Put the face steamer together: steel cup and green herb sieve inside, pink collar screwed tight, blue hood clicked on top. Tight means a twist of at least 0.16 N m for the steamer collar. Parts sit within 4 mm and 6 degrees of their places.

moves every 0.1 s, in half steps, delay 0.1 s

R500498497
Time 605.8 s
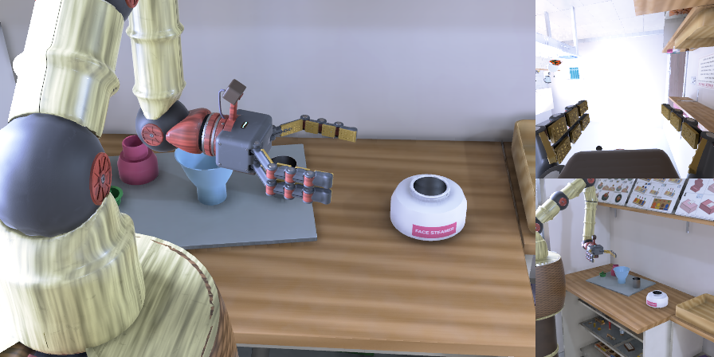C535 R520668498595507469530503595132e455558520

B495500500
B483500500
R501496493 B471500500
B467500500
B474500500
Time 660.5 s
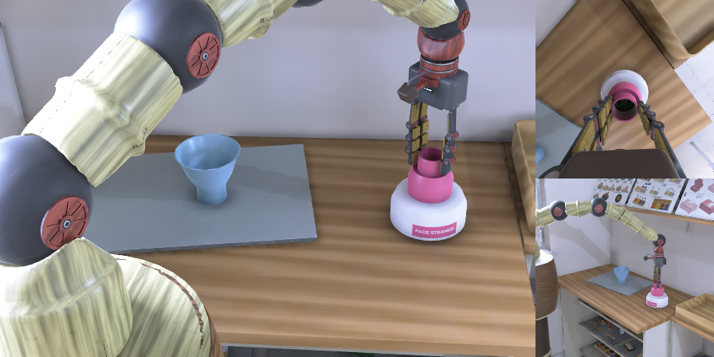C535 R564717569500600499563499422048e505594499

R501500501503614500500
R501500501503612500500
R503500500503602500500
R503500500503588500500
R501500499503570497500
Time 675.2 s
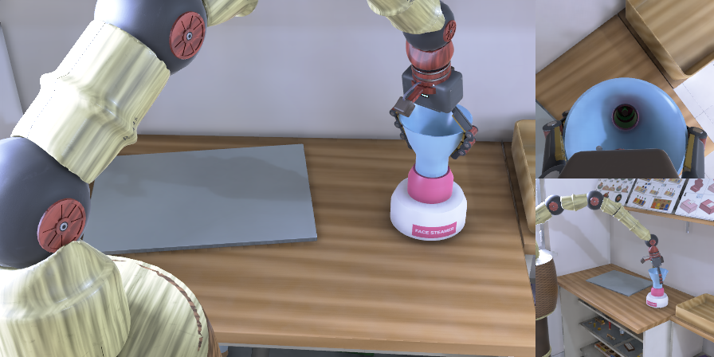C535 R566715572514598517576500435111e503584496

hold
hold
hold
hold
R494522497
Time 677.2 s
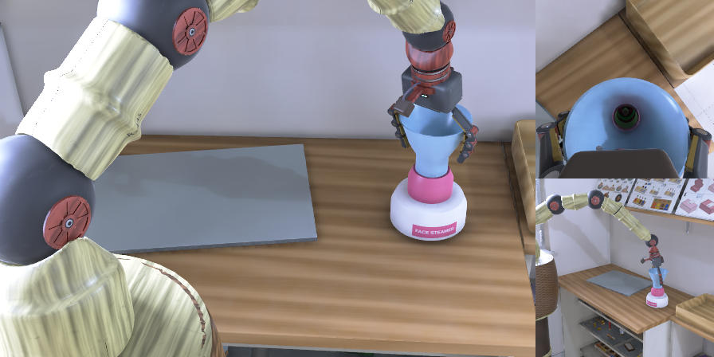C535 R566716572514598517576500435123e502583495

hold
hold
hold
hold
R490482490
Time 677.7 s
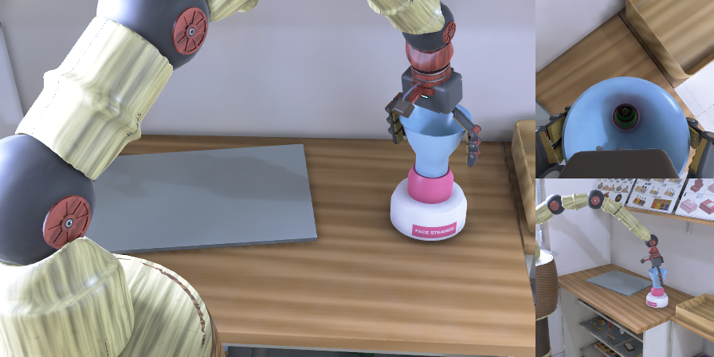C535 R566715572514598517576500435132e502583495

R481466482
R474446472
R467438462
R464432459
R463432458
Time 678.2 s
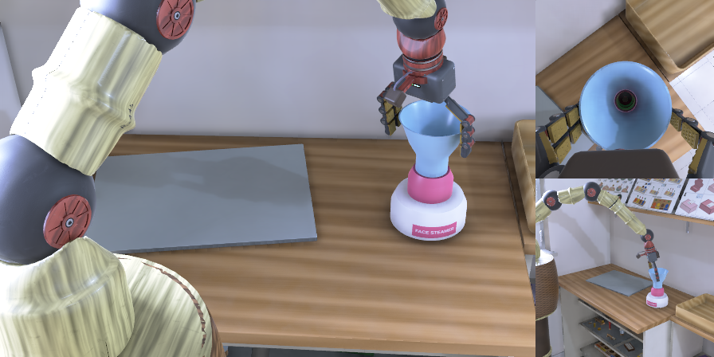C535 R561705566514597518576500435132e499572491

R460434455
R459434451
R456436448
R454442447
R461454456
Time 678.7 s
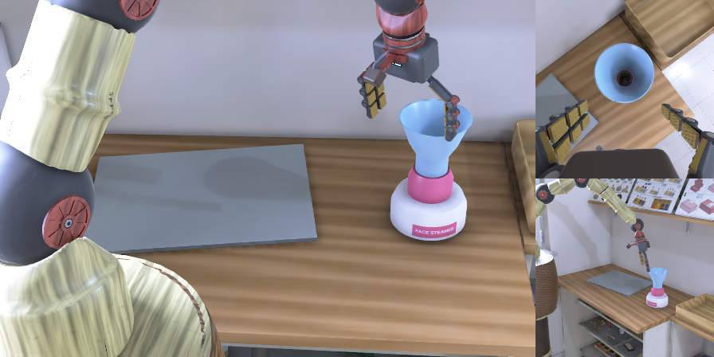C535 R551689554515597518576500435132e490553481

R473466471
R487484485499500501500
hold
R499498499
hold
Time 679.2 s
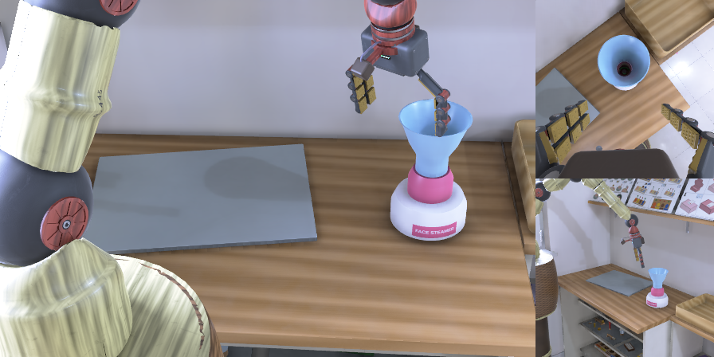C535 R547684549514597517576500435132e486546476

hold
hold
hold
hold
hold
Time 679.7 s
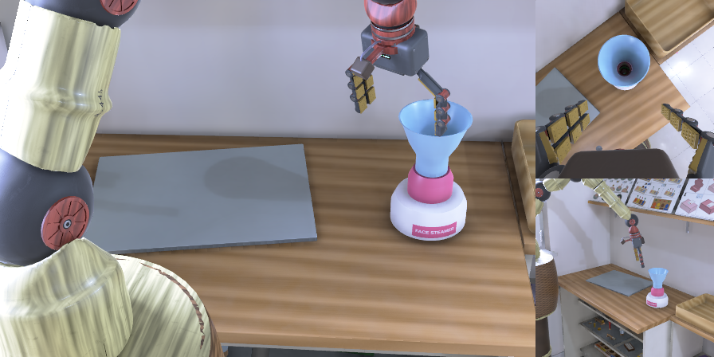C535 R547684549514597517576500435132e486545476

hold
hold
hold
hold
hold
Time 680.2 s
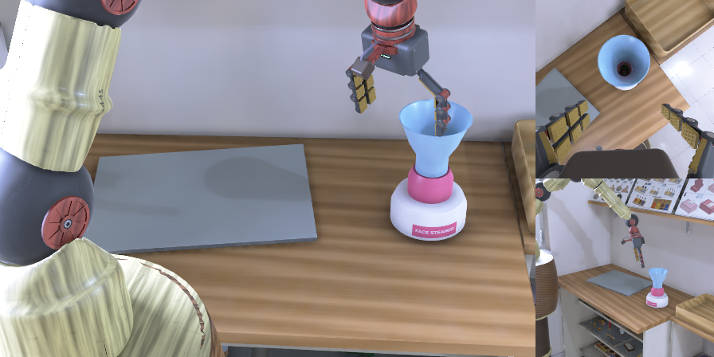C535 R547684549514598517576500435132e486545476

hold
hold
hold
hold
hold
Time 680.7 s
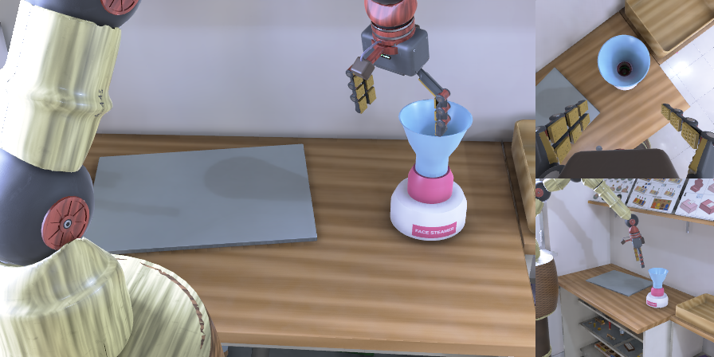C535 R547684549514598517576500435132e486545476

done
